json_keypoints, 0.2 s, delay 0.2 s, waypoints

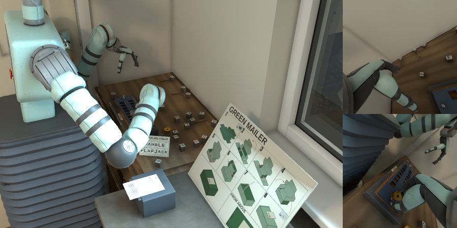R 342 -114 75, 1 4 -100, -1 100 4, 12, tips 13 23 104, 13 56 105, 5 38 52. L 385 176 172, 2 -8 -100, -93 -38 2, 81, tips 12 10 103, 20 -89 104, 5 -89 105. Base. Camera -42 -1314 933, 33 77 -55, 92 -39 0
{"right": {"points": [340.3, -118.4, 194.5, 341.7, -129.9, 74.0, 341.5, -98.4, 75.1], "thumb": [12.8, 22.7, 104.3], "index": [12.8, 56.2, 105.2], "middle": [5.4, 37.6, 52.4]}, "left": {"points": [383.5, 185.4, 291.4, 338.8, 156.6, 172.7, 431.9, 194.5, 171.0], "thumb": [12.4, 10.0, 103.4], "index": [20.2, -88.7, 104.5], "middle": [5.1, -89.1, 105.4]}, "base": [0.0, 0.0, 0.000]}

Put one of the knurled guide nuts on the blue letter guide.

{"right": {"points": [340.1, -117.9, 189.0, 341.7, -123.6, 68.7, 341.6, -103.6, 69.4], "thumb": [13.8, 35.7, 100.7], "index": [14.8, 42.8, 101.4], "middle": [5.4, 37.6, 52.3]}, "left": {"points": [383.8, 184.4, 291.6, 338.6, 156.3, 172.9, 431.7, 194.2, 171.1], "thumb": [12.5, 10.1, 103.7], "index": [20.3, -88.9, 104.5], "middle": [5.1, -90.0, 105.3]}, "base": [0.2, 1.1, 0.001]}
